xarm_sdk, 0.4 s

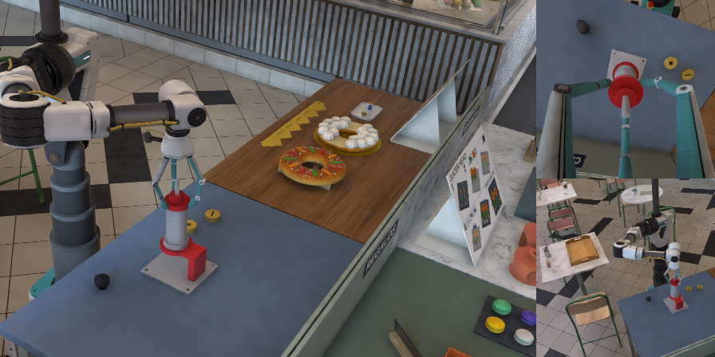R 473 -183 227, 0 0 -100, 41 91 0, 60, tips 0 -36 199, 31 18 199, -32 19 199. Base. Camera 1108 -1410 1170, -26 81 -53, 93 36 9
arm.set_servo_cartesian([473.1, -183.4, 226.8, 179.9, 0.0, 155.9])
arm.set_gripper_position(291)
arm.move_thumb(0.0, -36.0, 198.9)
arm.move_index(30.9, 18.2, 199.0)
arm.move_middle(-32.1, 18.5, 199.5)
base.move(0.0, 0.0, 0.0)

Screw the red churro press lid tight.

arm.set_servo_cartesian([474.0, -183.3, 229.2, 179.8, 0.0, 166.8])
arm.set_gripper_position(312)
arm.move_thumb(0.0, -38.6, 199.0)
arm.move_index(32.4, 19.3, 199.1)
arm.move_middle(-33.4, 19.7, 199.7)
base.move(0.0, 0.1, 0.0)
